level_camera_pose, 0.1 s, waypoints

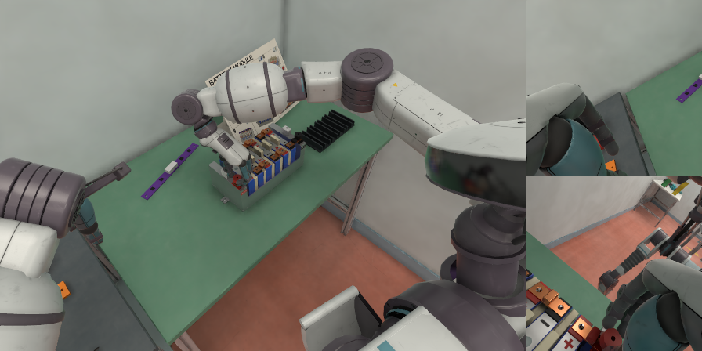R -93 694 612, 0 100 0, 81 0 -58, 20, tips 21 36 154, 34 77 155, 9 76 155. L -347 502 308, 0 100 1, 77 0 -64, 11, tips 22 -36 153, 23 -81 155, 9 -54 93. Base. Camera 850, -1 75 66, 100 2 0
R477673403500600500581500442020t500500500i500500500m500500500 L413626327500600501577500436011t500500500i500500500m500500500 B500500500

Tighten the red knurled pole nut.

R477674403500600500521500402001t503526492i498487496m499489495 L413625327500600501577500436012 B500501500
